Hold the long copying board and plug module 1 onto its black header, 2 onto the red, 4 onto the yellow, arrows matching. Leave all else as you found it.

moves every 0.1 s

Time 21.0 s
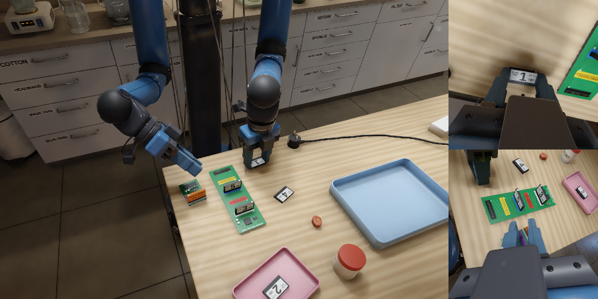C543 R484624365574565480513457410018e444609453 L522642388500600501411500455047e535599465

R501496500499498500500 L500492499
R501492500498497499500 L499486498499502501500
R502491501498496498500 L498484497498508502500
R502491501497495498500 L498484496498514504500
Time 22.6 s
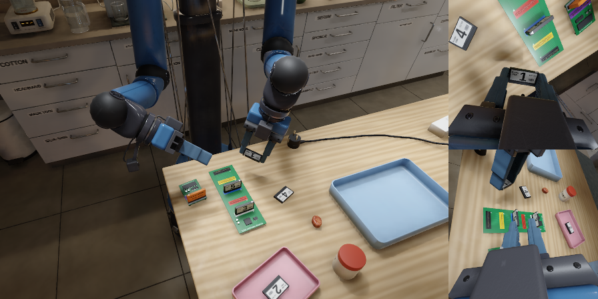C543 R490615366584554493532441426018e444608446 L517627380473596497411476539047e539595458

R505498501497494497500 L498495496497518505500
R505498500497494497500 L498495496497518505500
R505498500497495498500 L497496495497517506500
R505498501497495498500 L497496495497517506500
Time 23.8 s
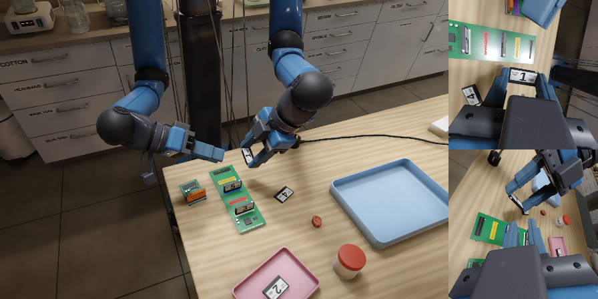C543 R498614367589545509542427446018e445606439 L514622374454588513474472592047e542584445

R506499501497495498500 L498497496497518505500
R506500501497495498500 L498497496496517505500
R506501502497495498500 L498497496496517505500
R506501502497494498500 L498497496497517505500
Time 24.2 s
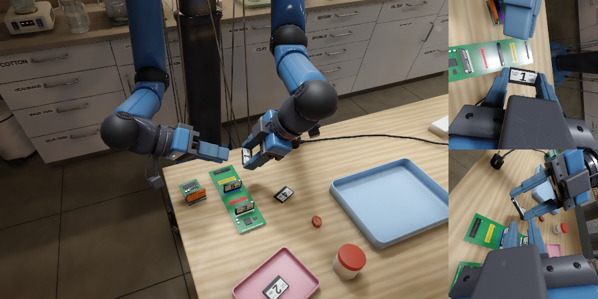C543 R500614367589543513544424452018e446606437 L513621372452585522502476597047e542578439

R506501502497494498500 L498497496497517504500
R507501501497495498500 L499497496497517504500
R507502502497495498500 L499498496497517505500
R507502502497495498500 L499498496497516505500
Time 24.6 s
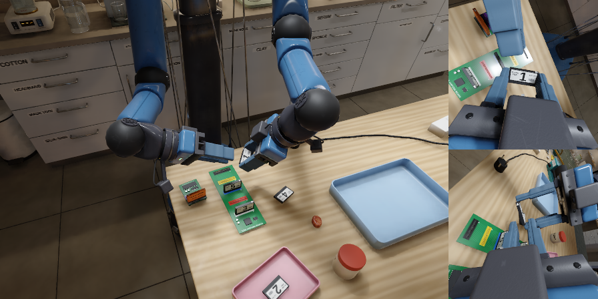C543 R503615368589541518545421459018e446605435 L513620371453583530526481595047e542569433

R506502502497496499500 L499498497497513504500
R505501502498497499500 L500499498498509503500
L500499499499505501500
hold
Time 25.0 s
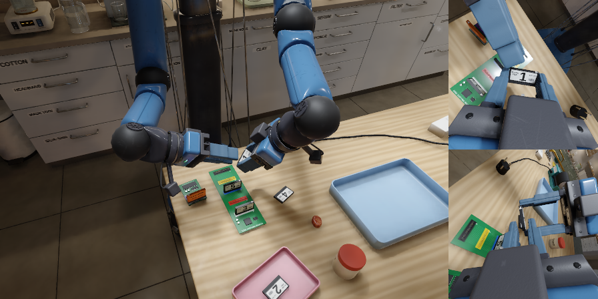C543 R505615368589540522545418464018e447605434 L512619370454581535543486589047e541562428

hold
R501500500
R507503502
R513505505
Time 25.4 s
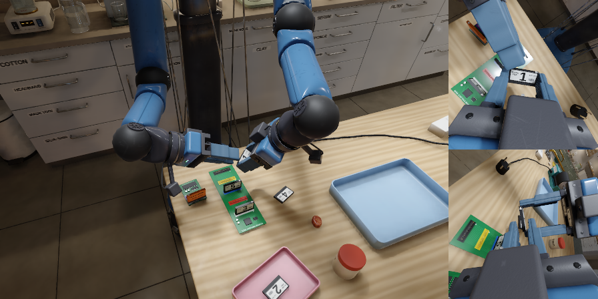C543 R507616369589540522545418464018e447605434 L512619370454582535544486589047e541562428

R514506505
R513505504500500500496
R509504503
R505502502
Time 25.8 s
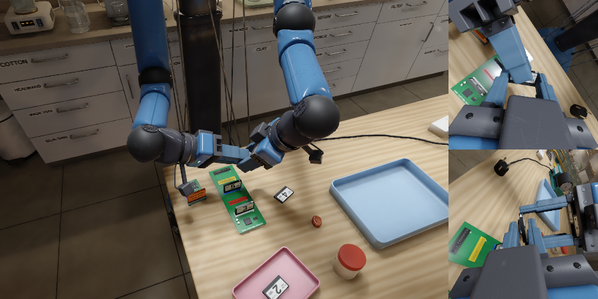C543 R512618370589540522546418464018e449605436 L512619370454582535544486589047e541562428

hold
R500500500
R500500500500500500486
hold
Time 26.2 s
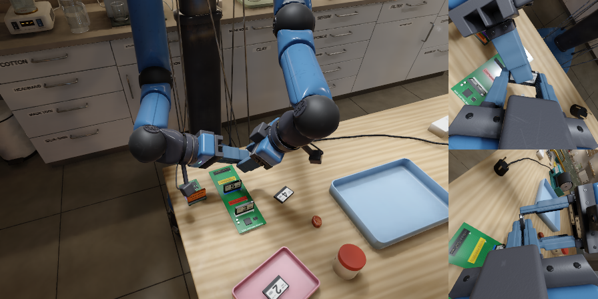C543 R512619371589540522546419464006e449605436 L512619369454582535543486589047e541562428

hold
hold
L500500501500500500511
hold
hold
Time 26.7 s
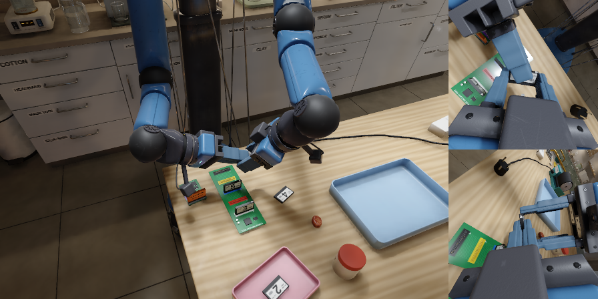C543 R513619371589540522546419464005e449605436 L512619370454582535543486589047e541563429

hold
hold
hold
R499499500 L500498499500500500526
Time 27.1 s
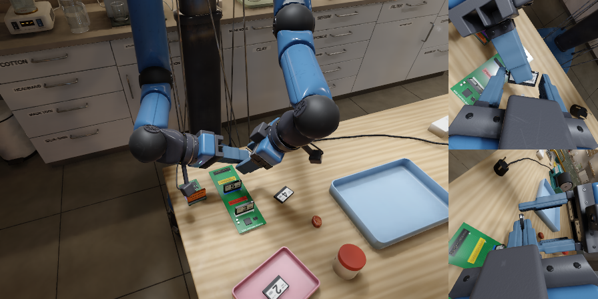C543 R513619371589540522546418464005e449605436 L512619370454582535543486589058e541563429

R496498500500501500500 L503493495499501500500
R494497501501502501500 L507488490498502498500
R493498502504504505500 L507490487494506495500
R492499502507506509500 L506494486490509493500
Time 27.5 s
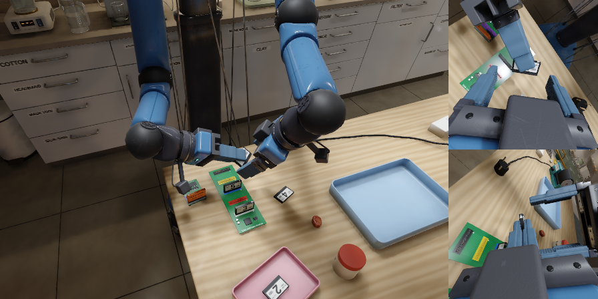C543 R510618371588542520547421460005e448606437 L515616366459585533547488587084e541557426

R493499502508507510500 L504498487488510492500
R494500503509507510500 L502500487488511492500
R494501504509507510500 L501503488488511492500
R494501504508508510500 L501504487488510491500
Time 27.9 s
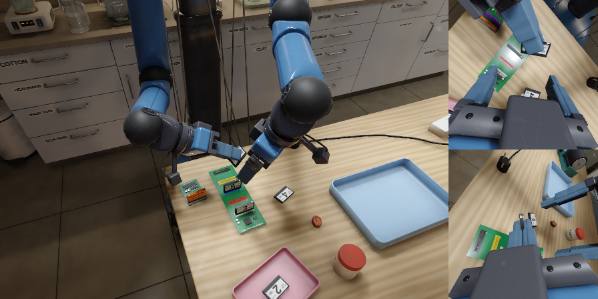C543 R508618372584552518552433447005e448606439 L516615361472593524558496581084e537558426

R495501504508508510500 L500505488488510491500
R495501504508507510500 L500505488488511492500
R495502504508507510500 L500507488488511492500
R495502504508507510500 L500507488488510491500
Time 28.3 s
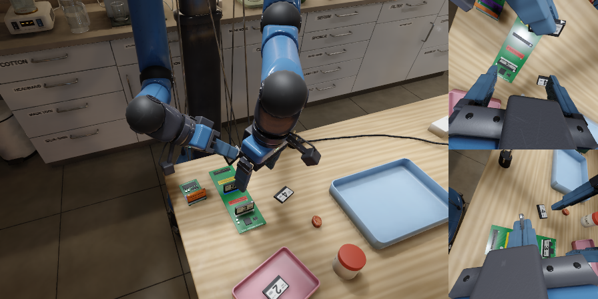C543 R505619374576564515554451432005e449606440 L516618354489599508572502569084e533562429

R495502504508507510500 L499509488488510491500
R495503504508507510500 L499509487488511492500
R495504504508508510500 L499511488488511492500
R495504504508508510500 L498512488488510492500
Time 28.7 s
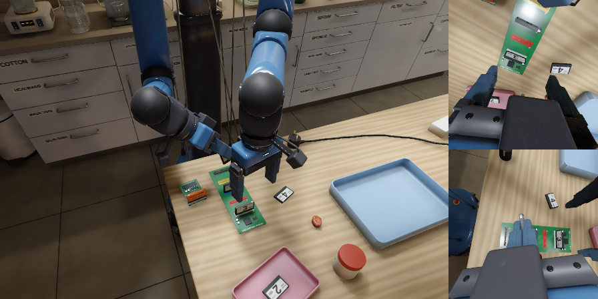C543 R503620375567573515552468421005e449606440 L516623349502600490583503556084e529568433

R495505505507508510500 L498514487488510492500
R495506505506510509500 L497517486488510492500
R495508505506511509500 L497525486490509493500
R495510505506510509500 L497531488492507494500
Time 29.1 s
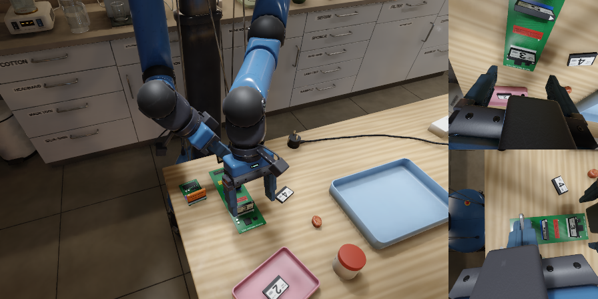C543 R500623377558580513543484411005e450607441 L515631343511596473591501542084e526572436

R495518505507507508500 L498528491495504497500
R495524506507504507500 L499522495498501499495
R497521505506501505500 L500513498
R498514503505498503500 L500505500
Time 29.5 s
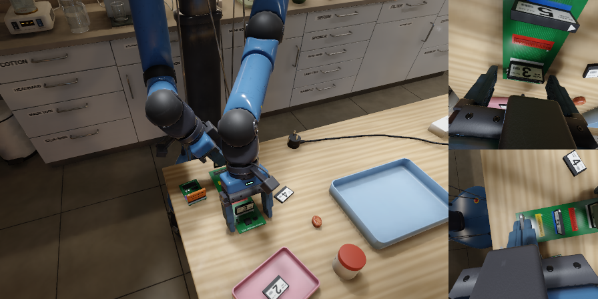C543 R499632380550585518538497407005e450607443 L514641340514594469592500539084e525569435

R499506501
hold
hold
L500499500500500500479
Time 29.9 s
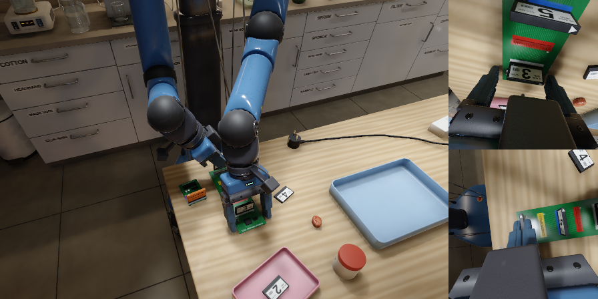C543 R498634380549585521539500408005e451607442 L514641340513594469592500540079e525569435

hold
hold
hold
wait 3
R500502500
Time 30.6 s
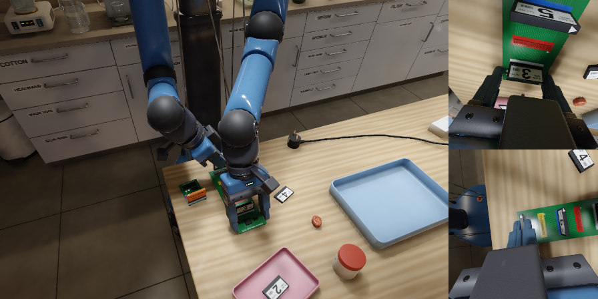C543 R498634380549585521539500408005e451607442 L514641340513594468592500539069e525569435

R499505500
R499506500
R500505500
R500504501
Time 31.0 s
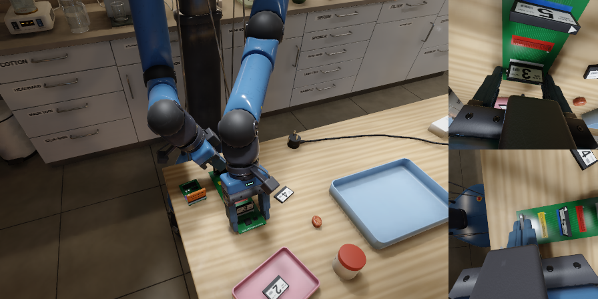C543 R498636380549585521539500408005e450607442 L514641340513594468592500540069e525569434

R500505501
R499507501500500501500
R499510501
R499512502500500502500
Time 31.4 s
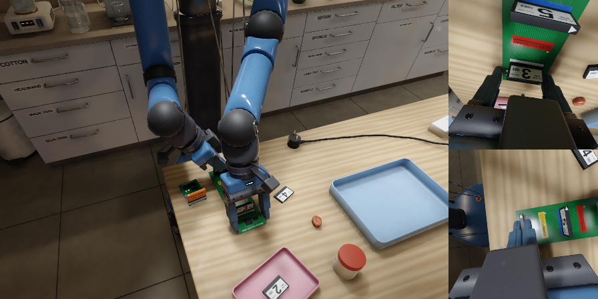C543 R498637380549584521540499408005e450607442 L514641340514594468592500540069e525568434

R499513502
hold
hold
R499506501501500502510
R500502500501500502513 L500501500501501500515
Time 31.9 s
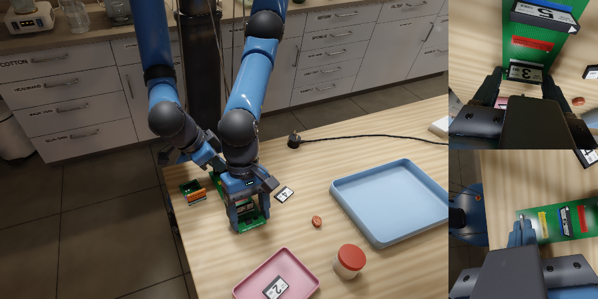C543 R498637380549585521540499408005e450607443 L514641340514594468592500540069e525568434

R500501500 L500500499500501500500
hold
hold
L500500501
